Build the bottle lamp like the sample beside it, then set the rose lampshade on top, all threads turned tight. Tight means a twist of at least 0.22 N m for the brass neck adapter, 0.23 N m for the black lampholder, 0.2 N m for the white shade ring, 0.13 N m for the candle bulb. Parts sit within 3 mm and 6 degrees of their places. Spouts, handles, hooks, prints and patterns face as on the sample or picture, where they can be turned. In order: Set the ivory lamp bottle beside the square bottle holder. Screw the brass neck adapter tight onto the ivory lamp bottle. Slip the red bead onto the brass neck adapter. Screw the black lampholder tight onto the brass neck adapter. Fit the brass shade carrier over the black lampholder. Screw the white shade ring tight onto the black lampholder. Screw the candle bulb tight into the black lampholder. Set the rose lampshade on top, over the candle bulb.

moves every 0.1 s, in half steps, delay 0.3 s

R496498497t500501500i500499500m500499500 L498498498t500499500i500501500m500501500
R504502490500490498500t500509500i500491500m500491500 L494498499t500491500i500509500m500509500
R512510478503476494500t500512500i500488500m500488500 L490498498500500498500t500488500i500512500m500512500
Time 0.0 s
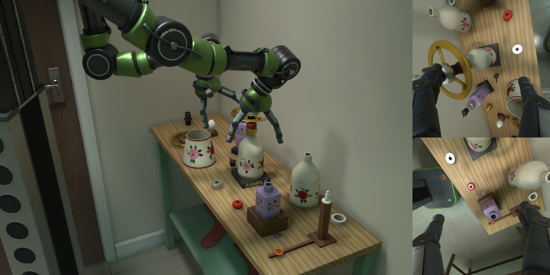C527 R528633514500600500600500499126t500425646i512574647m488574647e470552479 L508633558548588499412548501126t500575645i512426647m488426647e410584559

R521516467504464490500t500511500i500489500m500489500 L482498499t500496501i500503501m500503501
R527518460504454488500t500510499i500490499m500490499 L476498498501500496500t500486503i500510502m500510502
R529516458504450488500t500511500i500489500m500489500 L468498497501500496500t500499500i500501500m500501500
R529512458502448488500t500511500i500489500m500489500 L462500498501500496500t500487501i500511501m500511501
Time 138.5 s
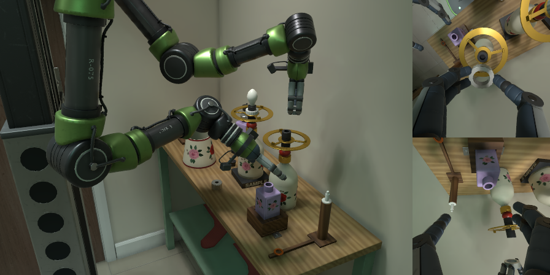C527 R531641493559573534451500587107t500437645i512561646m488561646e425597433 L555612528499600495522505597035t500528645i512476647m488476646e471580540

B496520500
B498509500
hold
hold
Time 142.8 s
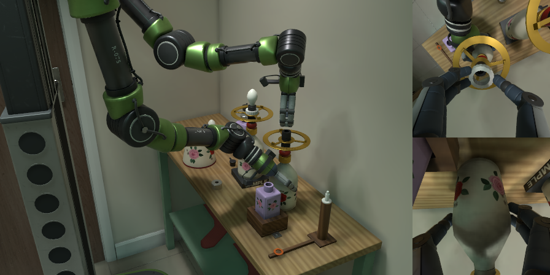C527 R552676522559573533451500587085t500449645i512550647m488551647e448599471 L553623524499600495522505597035t500528645i512476647m488476646e470573543

hold
R498498502
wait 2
L498506498
L499516496
L501524494498500500500
L501528496
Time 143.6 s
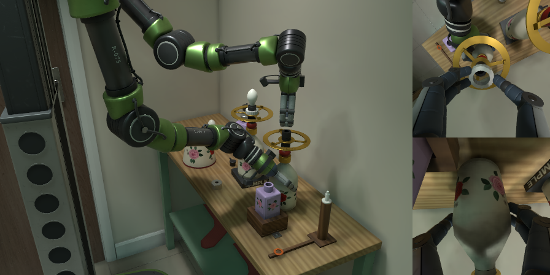C527 R552676522559574533451500587084t500449645i512550646m488550647e448599471 L553623524499600495522505597035t500528645i512476647m488476646e470573543

L498528498
L498526500
hold
L498508502
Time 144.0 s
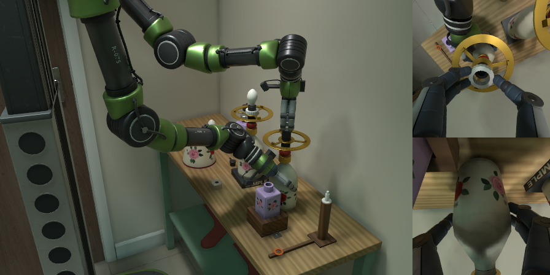C527 R552676522559574533451500587084t500449645i512550646m488550647e448599471 L553627523499600494522506597035t500528645i512476647m488476646e470572543

hold
hold
hold
L496508501
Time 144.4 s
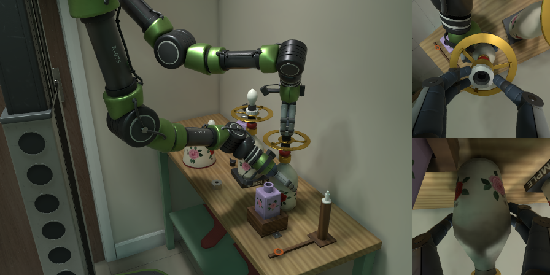C527 R552676522559574533451500587084t500449645i512550646m488550647e448599471 L553629523499600494522506597035t500528645i512476647m488476646e470572543

L496518501
L496524501
L498522502
L498514502
hold
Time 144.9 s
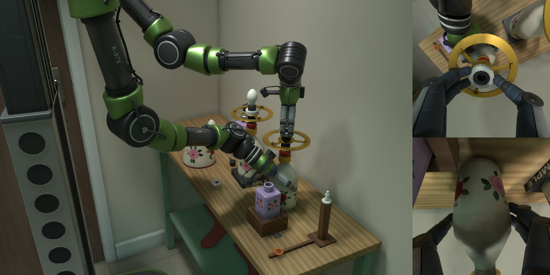C527 R552676522559574533451500587084t500449645i512550646m488550647e448599471 L553632523499600494522506597035t500528645i512476647m488476646e470572543

hold
hold
L498500502500540500500
L498502500500582500500
L496502499500616498500
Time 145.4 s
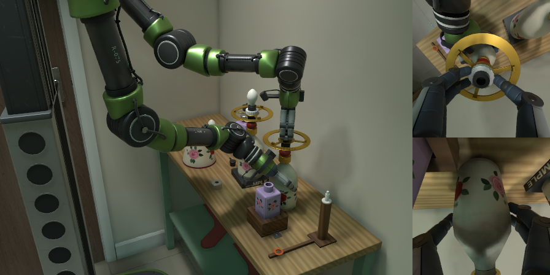C527 R552676522559573533451500587084t500449645i512550646m488550647e448599471 L553633523499600494522506597035t500528645i512476647m488476646e470572543

L496502499500632498500
L496502501500636498500
L498502500500638498500
L498502500500638498500
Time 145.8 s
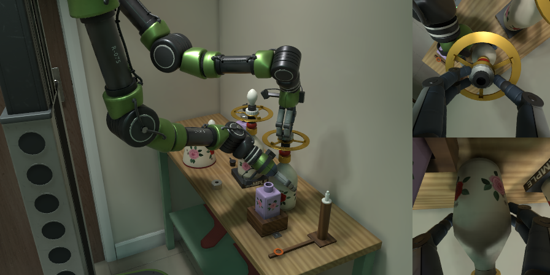C527 R552676522559574533452499588084t500449645i512550646m488551647e448599471 L553634523496600495566506575035t500528645i512476647m488476646e464579546

L498500500498632498500
L498500500499596496500
L498500500498556498500
hold
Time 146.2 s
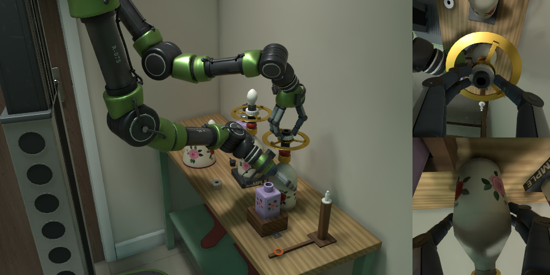C527 R552676523559573533452499588084t500449645i512551646m488551647e448599472 L553634523494600499598506520035t500528645i512476647m488476646e458584551

hold
L496500497500504500500
hold
hold
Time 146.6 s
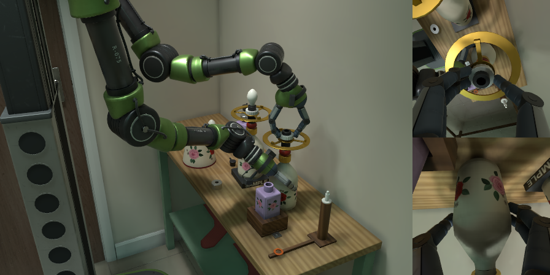C527 R552676523559573533452500588084t500449645i512551646m488551647e448599472 L553634523495600500599505487035t500528645i512476647m488476646e457585553

Lt500490498i500508498m500508498
Lt500497499i500503499m500503499
Lt500501500i500499500m500499500
L496500499500494500500t500502500i500498500m500498500
L496500499500456500500t500503500i500497500m500497500
L498498502500414502500t500504500i500496500m500496500
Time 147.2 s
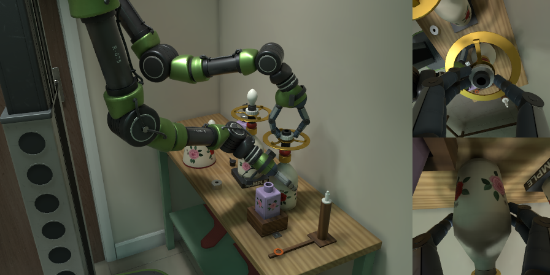C527 R552676522559573533452500588084t500449645i512550646m488551647e448599472 L553634523495600500599505486037t500530645i512475647m488475646e457585553

L500496502500378500500t500508500i500490500m500491500
L501494504500362500500t500508500m500492500
L501492506502356498500t500505500
L501492506502354498500t500500501
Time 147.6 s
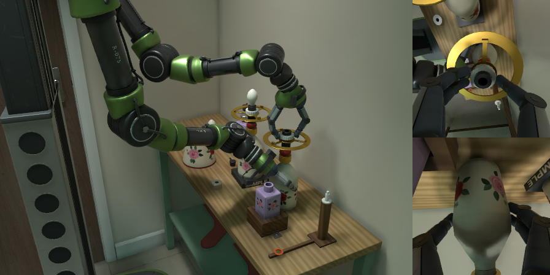C527 R552676522559573533452500588084t500449645i512550646m488551647e448599471 L553634523494600498595507530050t500536645i512469647m488469646e458584551

L501494506502354498500i500499500
L499494504502354498500t500498500
L498496502502354500500
L496496501502354500500
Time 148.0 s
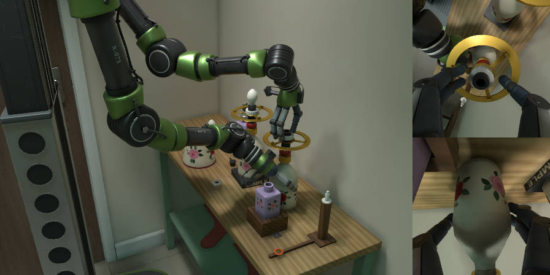C527 R552676522559574533452500588084t500449645i512550646m488551647e448599471 L553633524497600494554507584056t500538646i512464647m488465646e465577546

L495496503502356500500
L495496503502356502500
L497496504502356502500
L495496503502354502500
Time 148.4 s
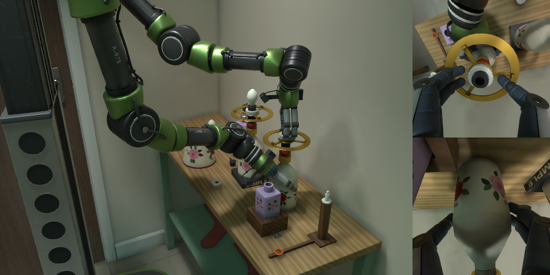C527 R552676522559574533452500588084t500449645i512550646m488551647e448599471 L553633523502600494478507597055t500537645i512464647m488465646e476566542

L493496503502354502500
L493496503502354502500
L494496501500354502500
L493494503500354502500
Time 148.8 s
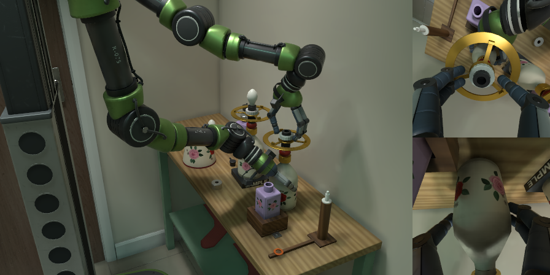C527 R552676522559574533452500588084t500449645i512550646m488551647e448599471 L553634523505600497416506553055t500537645i512464647m488465646e486553543

L492496501498354502500
L492496501498354502500
L492496501498354502500
L494496501498354502500
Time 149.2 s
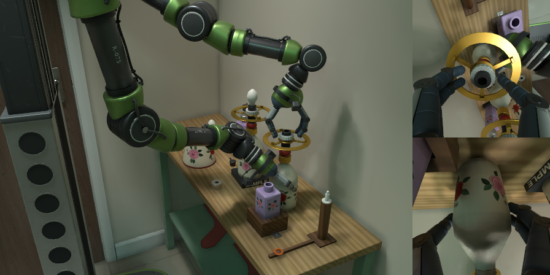C527 R552676522559574533452500588084t500449645i512550646m488550647e448599471 L553633523506600502403506477055t500537645i512464647m488465646e486557548

L494498499498354502500
L496498499498354502500
L496498499498354500500
L496498499498356500500
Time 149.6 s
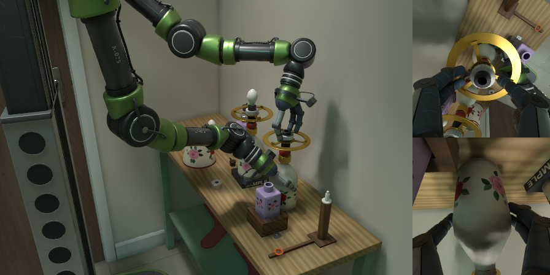C527 R552676522559574533452500588084t500449645i512550646m488550647e448599471 L553633523503600505448506415055t500537645i512464647m488465646e476570554

L496498499498356500500
L498498500498356500500
L498498500498354498500
L500496498498362498500
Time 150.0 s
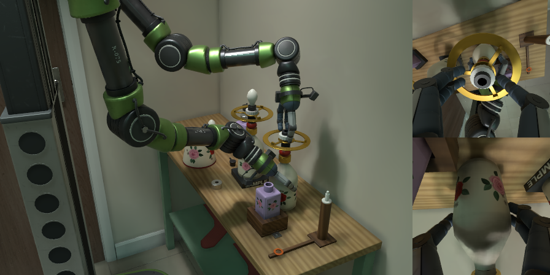C527 R552676522559574533452500588084t500449645i512550646m488550647e448599471 L553633523498600506524506403055t500537645i512464647m488465646e465580556

L501496496499398496500
hold
L498498498498476498500
hold
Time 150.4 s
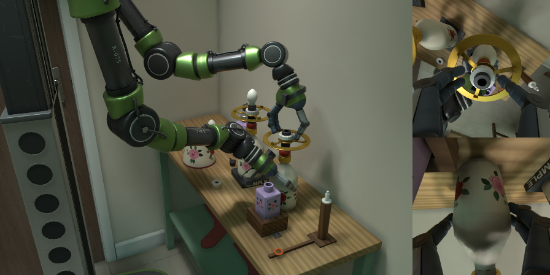C527 R552676522559574533452500588084t500449645i512550646m488550647e448599471 L553633523495600503583506444055t500537645i512464647m488465646e458585555

hold
hold
L496502499t500496500i500504500m500504500
L496504499t500489500i500511500m500510500
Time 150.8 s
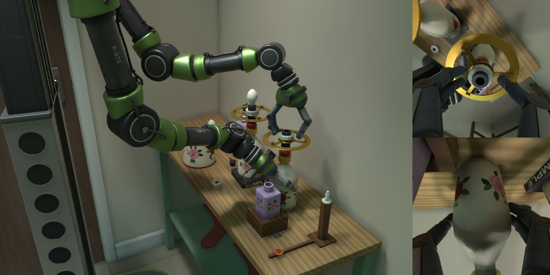C527 R552676522559574533452500588084t500449645i512550646m488550647e448599471 L553633523496600502588505453055t500537645i512464647m488465646e458585555

Lt500493499i500505499m500505499
Lt500498500i500502500m500502500
L498500500t500499500i500502500m500501500
L498500500502508500500t500489498i500510499m500509499
L496498499502544500500t500498500i500503500m500502500
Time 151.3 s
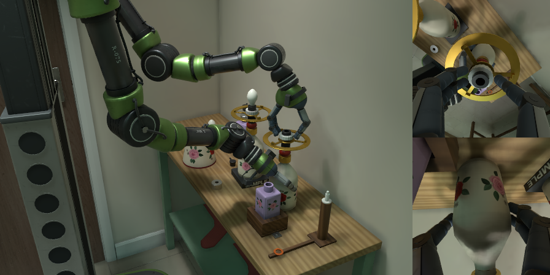C527 R552676522559574533452500588084t500449645i512550646m488550647e448599471 L553634523496600502588505453042t500530645i512471646m488471646e457585555

L496498499502586500500t500497500i500503500m500502500
R498498500 L496498499500620502500t500489497i500509498m500508498
L496498497498636500500t500479493i500515495m500514496
L496498497498642500500i500515495m500514496
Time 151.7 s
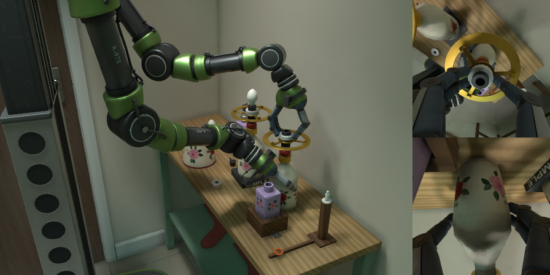C527 R552676522559573533452500588084t500449645i512550646m488551647e448599471 L553634523496600504578506438038t500528645i512474647m488473646e459585555

L496498499496646499500t500480493i500516495m500515496
L494498499498646500500t500481494i500515496m500514496
L494498501498646500500t500482494i500514496
L494498501498646500500t500482495m500513497
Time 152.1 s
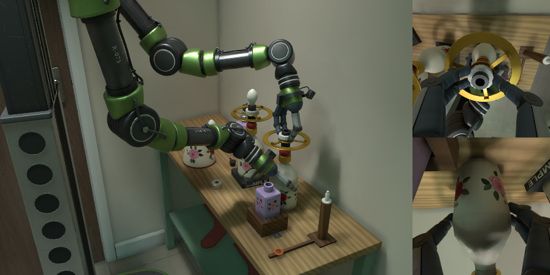C527 R552676522560573533452500588084t500449645i512550646m488551647e448599471 L553634523500600506505506400034t500526644i512475646m488475646e466579556

L494498501498646502500
L494498501498646502500
L493498503500646502500
L493498503500646502500t500484495i500513497m500512497
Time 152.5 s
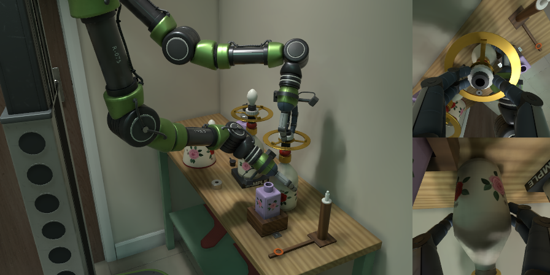C527 R552676522560573532452500588084t500449645i512550646m488550647e448599471 L553634523504600505440507420034t500526644i512475646m488475646e477569554

L493498503500646502500
L495498503500646502500i500512497
L495498503500646502500
L495498505502646502500
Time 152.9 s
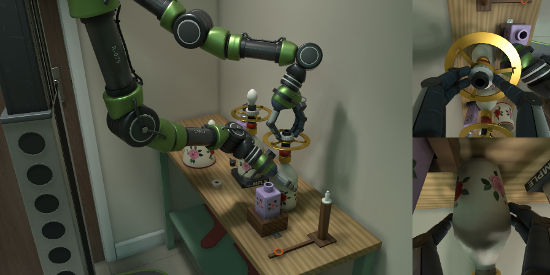C527 R552676522559574532452500588084t500449645i512550646m488550647e448599471 L553634523506600501401506486034t500526644i512475646m488475646e486556548

L495498505502646500500
L497498506502646500500t500485496m500511497
L497498504502646500500
L499498504502646500500
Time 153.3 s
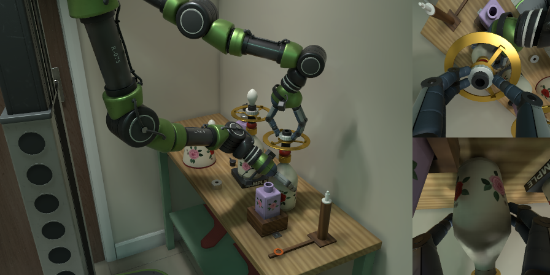C527 R552676522559574533452500588084t500449645i512550646m488550647e448599471 L553634523504600496421506561034t500526644i512475646m488475646e486553542

L499498504502646498500
L499498504502646498500
L499498504500646498500
L500498502502646498500
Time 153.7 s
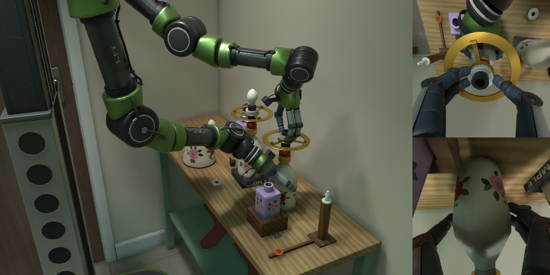C527 R552676522559574533452500588084t500449645i512550646m488550647e448599471 L553634523500600494487506599034t500526645i512475646m488475646e476566542

L500498502500646498500
L500498502500646498500
L500498502500644498500
L500498500501644496500
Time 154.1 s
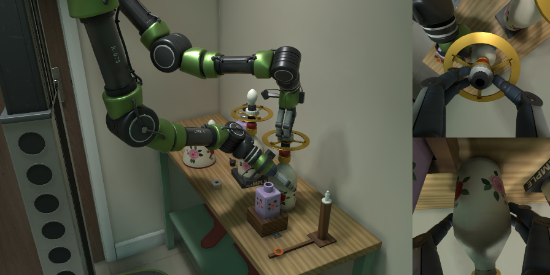C527 R551676522559574533452499588084t500449645i512550646m488551647e448599471 L553634523495600495569507572034t500526645i512475646m488475646e465578546

L500498500501638496500
L502496500501602496500t500486496i500511497m500511497
hold
hold
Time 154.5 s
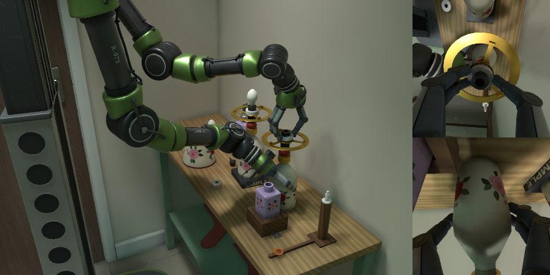C527 R552676522559574533452500588084t500449645i512550646m488551647e448599471 L553634523493600500600507504034t500526645i512475646m488474646e458584551

L498496502498508498500
hold
hold
hold
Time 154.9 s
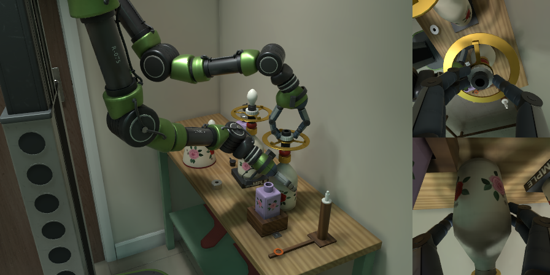C527 R552676522559574533452500588084t500449645i512550646m488551647e448599471 L553634523495600501599505487035t500526645i512475646m488474646e457585553

L498498502500500500500
hold
Lt500493499i500506499m500505499
Lt500500501i500501500m500501500
Lt500501500i500498500m500498500
Lt500502500i500497500m500497500
L498498502500478500500t500503499i500496500m500496500
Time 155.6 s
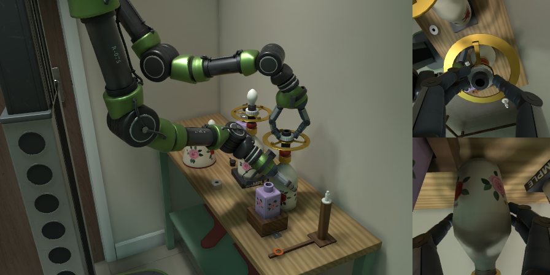C527 R552676522559574533452500588084t500449645i512550646m488550647e448599471 L553634523495600501599505487038t500528645i512473647m488473646e457585553

L498496502500436500500t500508500i500492500m500492500
L496494501500394500500
L496494501500370500500
L498494502502358500500
L500494502502356498500
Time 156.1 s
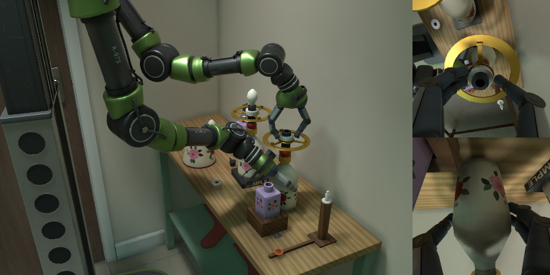C527 R552676522559574533452500588084t500449645i512550646m488550647e448599471 L553634523494600499599506512050t500534645i512467647m488467646e458584551

L500496502502354498500i500499500
L497496504502354498500
L498496502502354498500
L495496503502354500500
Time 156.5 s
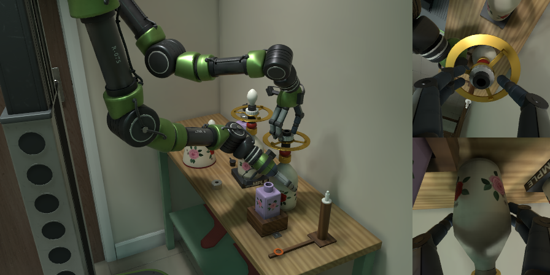C527 R552676522559574533452500588084t500449645i512550646m488550647e448599471 L553634523496600495562507578054t500536645i512465647m488465646e464578546

L495496503502354500500
L495496503502354500500
L495496503502356500500
L495496503502356502500
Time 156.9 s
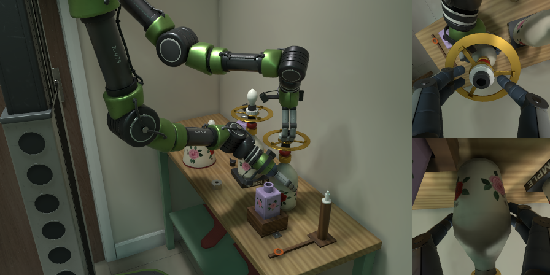C527 R552676522559573533452500588084t500449645i512550646m488550647e448599471 L553634523501600493488507599054t500536645i512465647m488465646e475567542

L493496503502354502500
L493494503502354502500
L491494503500354502500
L491494503500354502500
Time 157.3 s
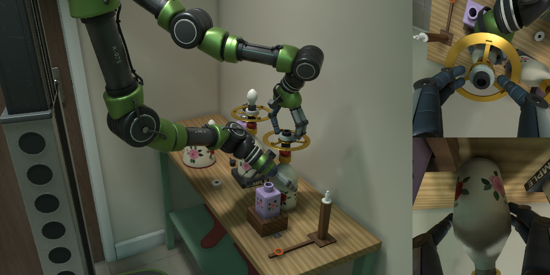C527 R552676522559574533452500588084t500449645i512550646m488550647e448599471 L553634522505600496422506562054t500536645i512464647m488465646e485554542

L491498503500354502500
L494496501498354502500
L494498499498354502500
L494496499498354502500
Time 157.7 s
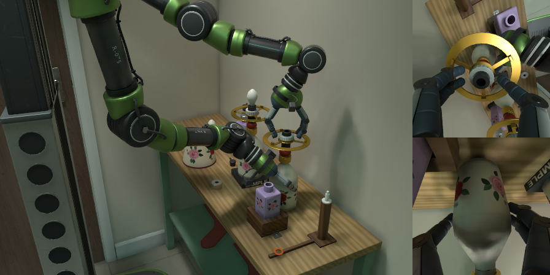C527 R552676522559574533452500588084t500449645i512550646m488550647e448599471 L553634523506600501401506487054t500536645i512464647m488465646e486555547

L494496499498354502500
L496496499498356502500
Rt500531497i500476498m500476498 L496498499498356500500
L496498499498354500500
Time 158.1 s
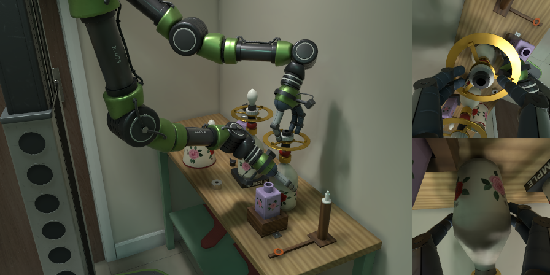C527 R552676522559574533452500588084t500449645i512550646m488550647e448599471 L553633522504600505440506421054t500536645i512464647m488464646e477568553

L496498499498354500500
L498498500498354500500
L498498500498356500500
L500498500498356498500
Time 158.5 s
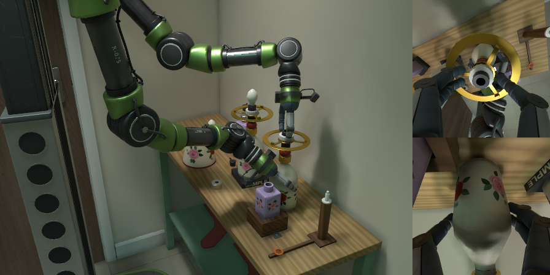C527 R552676522559574533452500588084t500449645i512550646m488551647e448599471 L553633523498600506524506403054t500536645i512464647m488464646e467579556

L500498498498378498500
L500496498499420496500
hold
hold
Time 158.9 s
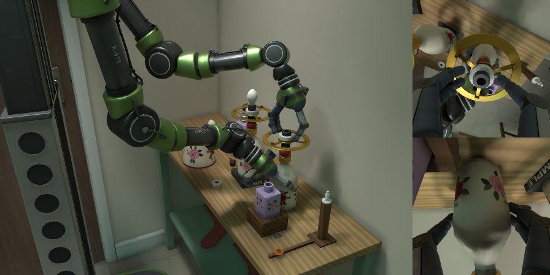C527 R552676522559574533452500588084t500449645i512550646m488551647e448599471 L553634523495600504579506439054t500536645i512464647m488464646e459584555

hold
hold
hold
L496504501t500492500i500509500m500508500
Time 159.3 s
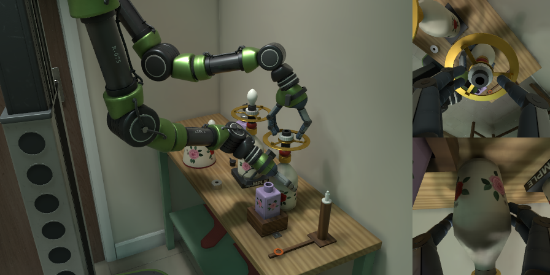C527 R552676522559574533452500588084t500449645i512550646m488551647e448599471 L553633523496600502588505453054t500536645i512464647m488464646e458585555

L496506501t500497500i500502500m500502500
L496506501500500502500t500489498i500509499m500508499
Lt500495500i500505500m500505500
Li500505500
L498500500500508500500t500502501i500504500m500504501
L496500499500544500500t500494499i500505499m500504500
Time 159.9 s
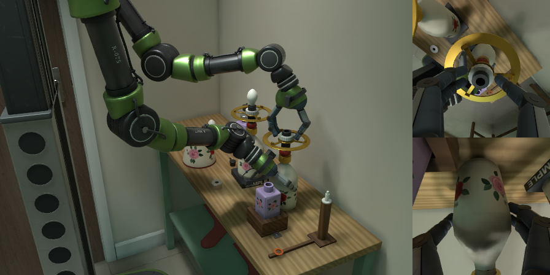C527 R552676522559574533452500588084t500449645i512550646m488551647e448599471 L553634523495600502588505453040t500529645i512472646m488471646e458585555

L496500499500586500500t500483495i500512497m500511497
L496498499500620500500t500475490i500518494m500516494
L498498500498636500500t500478492i500517495m500514495
L496498499498644500500t500480493m500513496
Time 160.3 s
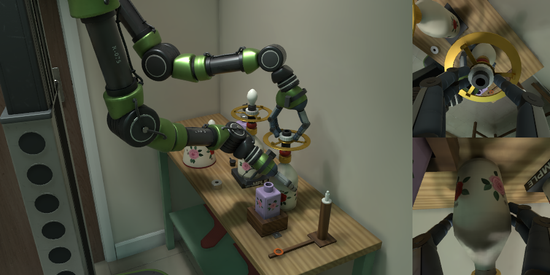C527 R552676522559573533452500588084t500449645i512550646m488550647e448599471 L553634522495600503582506444037t500528645i512473647m488474647e459584555

L496496499496646499500t500482494
L496496499496646499500t500482495i500516496m500512497
L496496501496646499500t500483495
L496496501498646502500
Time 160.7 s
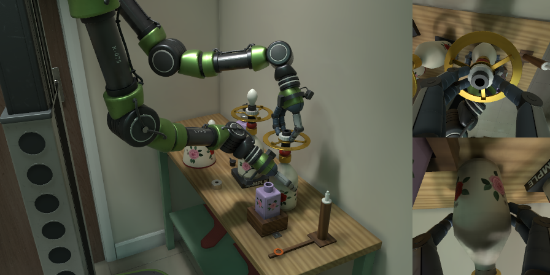C527 R552676522559574533452500588084t500449645i512550646m488550647e448599471 L553635522498600507525507403034t500526644i512474646m488475646e466579556

L496498501498646502500i500515496m500511497
L496498501498648502500t500483495
L496498501500648502500t500484495
L494498501500646502500i500514496
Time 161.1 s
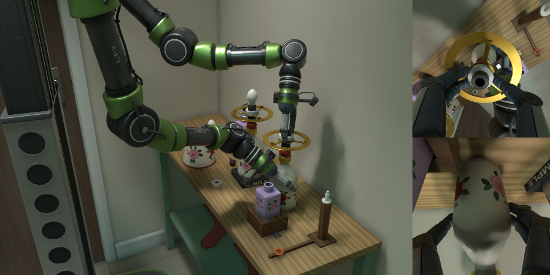C527 R552676522559574533452500588084t500449645i512550646m488550647e448599471 L553635523503600505449506414035t500526645i512474646m488475646e477569554

L494498501502646502500
L493498503502646502500
L495496503502648500500
L495498503502648500500
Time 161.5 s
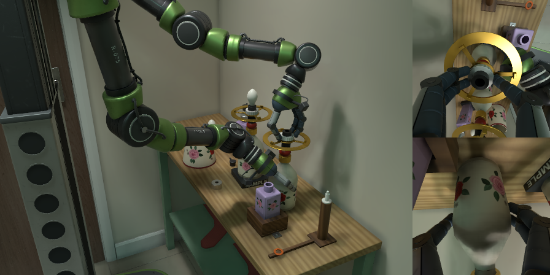C527 R552676522559574533452499588084t500449645i512551646m488551647e448599471 L553635523506600500401506485035t500526644i512474646m488475646e486555548

L495498503502648500500
L496498501504646501500
L496498501504646501500
L498498502504646499500
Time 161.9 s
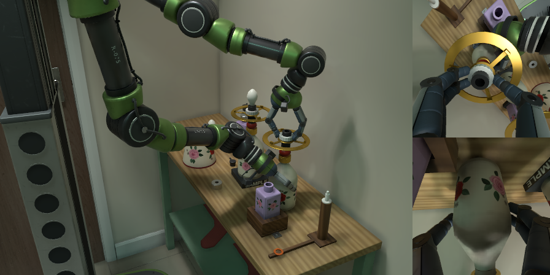C527 R552676522559574533452499588084t500450645i512551646m488551647e448599471 L553635523505600496415507552035t500526645i512474646m488475646e486553543

L498498502502648498500
L498498502502648498500
L498498502502648498500
L498498500503648496500
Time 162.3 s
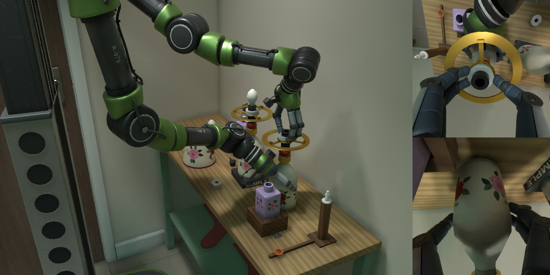C527 R552676522559573533452499588084t500450645i512551646m488551647e448599471 L553635523501600493477507597035t500526645i512474646m488475646e476566542

L498498500501646496500
L498498500501646496500
L500498500501646496500
L500498500499646496500
